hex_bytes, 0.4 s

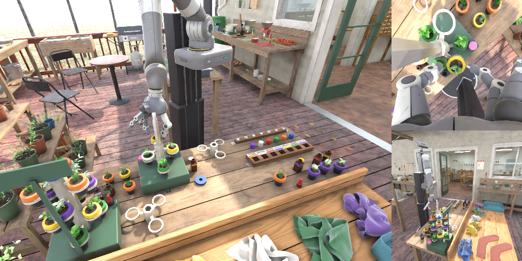R -202 527 786, -10 98 -19, -87 0 49, 63, tips 0 -45 176, 30 123 158, 0 42 178, -30 119 162. Base. Camera 1520, -1 55 83, 100 2 0

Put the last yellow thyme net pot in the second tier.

8FBA2063C7FF7D17A89508008008008008008008008008008007E5814800800800
